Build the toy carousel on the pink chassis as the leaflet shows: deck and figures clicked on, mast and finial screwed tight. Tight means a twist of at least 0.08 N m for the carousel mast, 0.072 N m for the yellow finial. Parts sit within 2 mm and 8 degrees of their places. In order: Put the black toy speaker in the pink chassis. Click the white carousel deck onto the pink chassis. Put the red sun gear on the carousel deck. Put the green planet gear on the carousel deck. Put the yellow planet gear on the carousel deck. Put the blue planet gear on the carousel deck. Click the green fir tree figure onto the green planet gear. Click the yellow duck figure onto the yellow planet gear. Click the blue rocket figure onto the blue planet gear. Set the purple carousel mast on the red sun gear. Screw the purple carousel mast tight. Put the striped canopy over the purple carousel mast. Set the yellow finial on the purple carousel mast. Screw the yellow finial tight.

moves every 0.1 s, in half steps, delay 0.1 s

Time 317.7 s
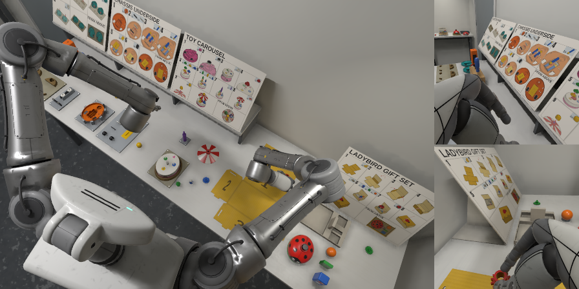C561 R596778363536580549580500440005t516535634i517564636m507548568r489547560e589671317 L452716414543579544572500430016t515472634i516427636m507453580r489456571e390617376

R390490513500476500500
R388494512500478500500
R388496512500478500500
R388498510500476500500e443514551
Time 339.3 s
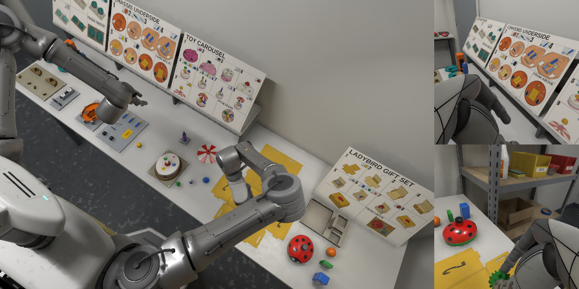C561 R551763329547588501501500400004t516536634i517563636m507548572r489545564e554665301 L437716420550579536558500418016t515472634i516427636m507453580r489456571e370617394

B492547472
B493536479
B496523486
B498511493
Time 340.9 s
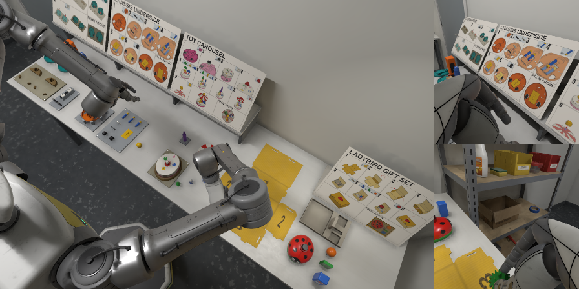C561 R527762330547588503506500400004t516536634i517563636m507548572r489545564e531664303 L430716425553579531550500413016t515472634i516427636m507453580r489456571e361616405

R416488560500462498500t500505499m500500501r500499501
R418492560500462500500t500506498i501495498
R420494561500460500500t500504499i501496499
R420498559500460500500t500504499
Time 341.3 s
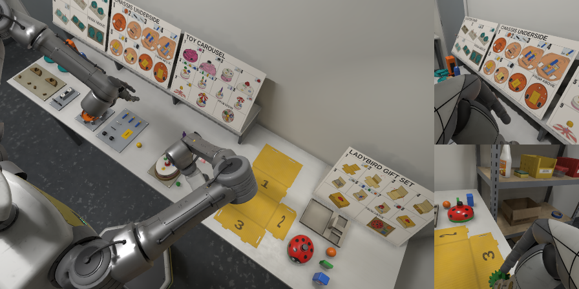C561 R509759343545588516534500406003t516536634i517563636m507548573r489544565e521664318 L430716425553579531550500413016t515472634i516427636m507453580r489456571e361616405

R418498558500460498500t499504499
R418498560500460498500t499504499e433500566
R420498561500462500500t499504499e436498559
R420500561500462500500t499504499e435500554
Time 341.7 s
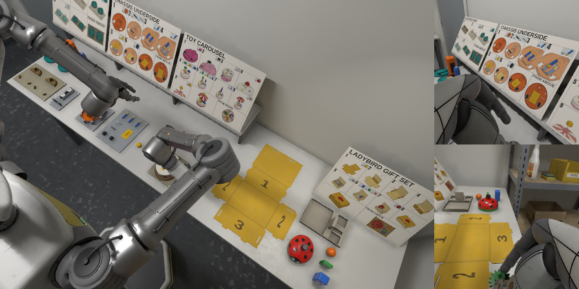C561 R493760357539588528559499420004t516536634i517563636m507548573r489544565e508664332 L430716425553579531550500413016t515472634i516427636m507453580r489456571e361617405

R422504559502460500500t499504499
R424512557502460500500t499505499i500495498
R427520555502460500500t500506499i501494498m500500499r500501499
R429530554500460500500t500507498i501494498m500500498
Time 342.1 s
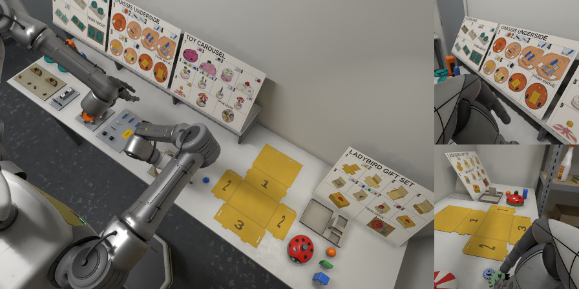C561 R476761370530588537579499439004t516536634i517563636m507548573r489544565e494666342 L430716425553579531550500413016t515472634i516427636m507453580r489456571e361616406

R429540552500460500500t500508498i501493498m500500497r500501498
R433546550502462500500t500509497i501492497m500500497r500501497
R444548543502466500500t500508497m500501497
R456550533502472500500t500508498r500501498
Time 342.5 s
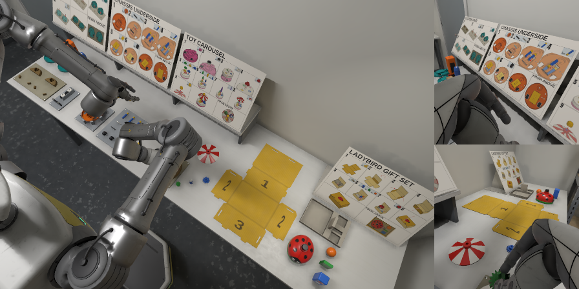C561 R461770382519588544593498463003t516536634i517562635m507548570r489546562e482672348 L430716425553579531550500413016t515472634i516427636m507453580r489456571e361616405

R476550517t500508498
R494546503t500509498i501493498m500500499
R502530496t500509497
Rt500509498
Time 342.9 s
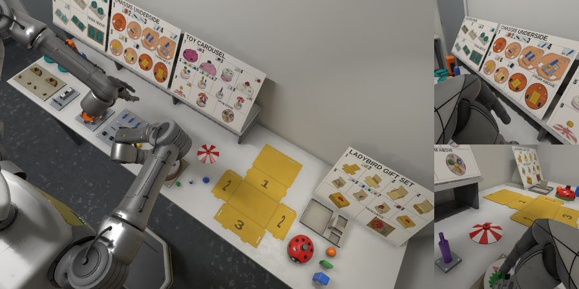C561 R456780386515587546596498472003t516536634i517562635m507549568r489547561e477679349 L430716425553579531550500413016t515472634i516427636m507453580r489456571e361616405

R502498496500498500500t500505499i501495499
R500498496t499503499i500496499m500499502r500499502
Rt499503499m500499504r500499503
Rt499504499r500499503
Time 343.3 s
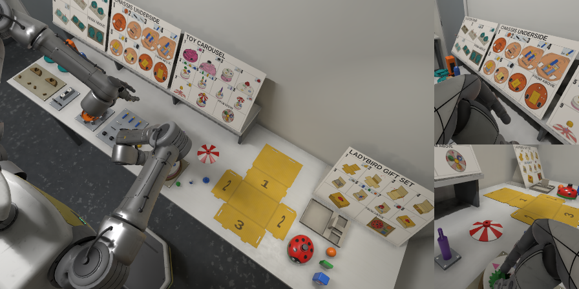C561 R456781385515587546596498473004t516536634i517563636m507548569r489546562e477679349 L430716425553579531550500413016t515472634i516427636m507453580r489456571e361616405

Rt500504499i501496499m499500503r500499502
R502498496t500504499
R503498494t499504499
Rt499504499r500500501
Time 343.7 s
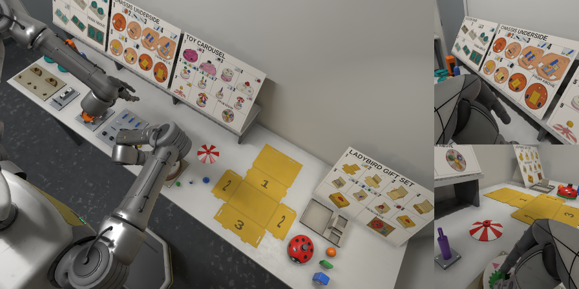C561 R456781385515587546596498473004t516536634i517563636m507548573r489545564e477679349 L430716425553579531550500413016t515472634i516427636m507453580r489456571e361616405

Rt499504499
Rt499504499
Rt499504499
R500500498500502500500t499504499
R498502498502504498500t499504499
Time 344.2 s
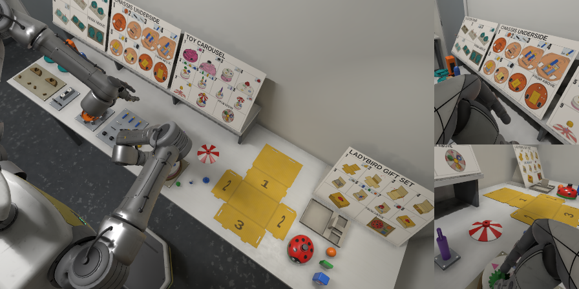C561 R457781385515587546596498473004t516536634i517563636m506548573r489545565e478679349 L430716425553579531550500413016t515472634i516427636m507453580r489456571e361616405

R496504498502504498500t499504499
R498506498t499504499
R500508498500502500500t499504499
R500510498t499504499
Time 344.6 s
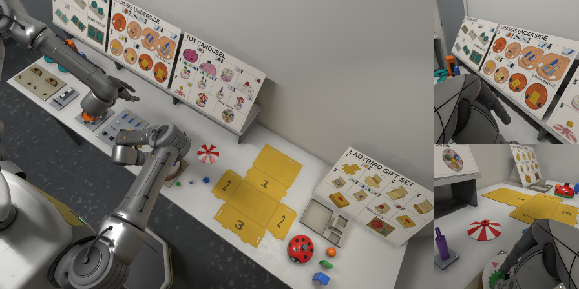C561 R456782385517587546595497470004t516536634i517563636m506548573r489545565e476680349 L430716425553579531550500413016t515472634i516427636m507453580r489456571e361616405

R500508498t499505499
Rt500505499
Rt500506499
Rt500506498
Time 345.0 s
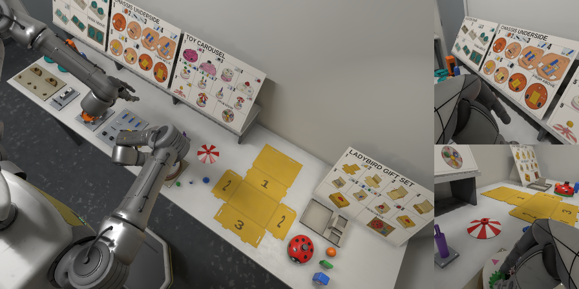C561 R456784385517587546595497470004t516535634i518563636m506548573r489545565e476682349 L430716425553579531550500413016t515472634i516427636m507453580r489456571e361616405

Rt500506498r500500499
R500500496t500507498i500495498m500500499
R500502496t500506498r500500498
R500506496t500506498
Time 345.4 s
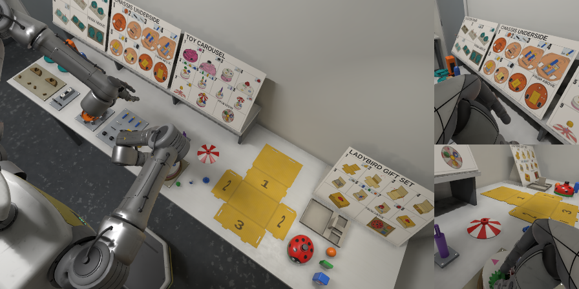C561 R456784385517587546595497470003t516536634i517562635m507548572r489545564e476682349 L430716425553579531550500413016t515472634i516427636m507453580r489456571e361616405

R500506496t500506499m500500499
R500504496t500506499
Rt500507498i501495499m500500499
Rt500509497i501494498m500500498r500501499
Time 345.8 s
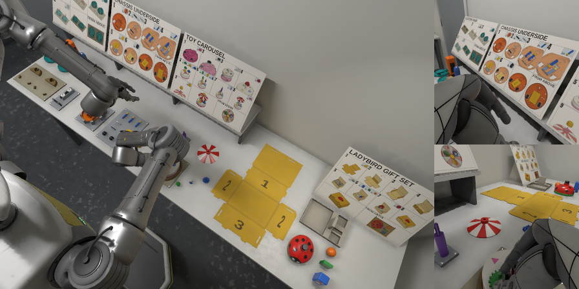C561 R456785385517587546595497470004t516535634i517562635m507548572r489545563e476683349 L430716425553579531550500413016t515472634i516427636m507453580r489456571e361616406

R502502498t500509497i501493498r500501498
Rt500509498m500500498
Rt500505499i500497499m500500499
R500500498t500501500i500501500m500500501r500499501
R500498498t500499500
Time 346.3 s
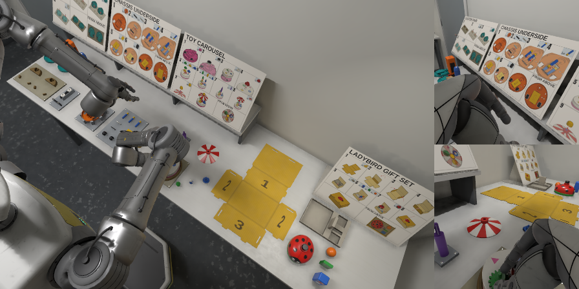C561 R456785385517587546595497470004t516535634i517562635m507548569r489546561e476683349 L430716425553579531550500413016t515472634i516427636m507453580r489456571e361616406

Ri500501500
Rt500499500i500501500
Rt500499500i500502500
R500492496t499495500i499506500m500500501r500500501
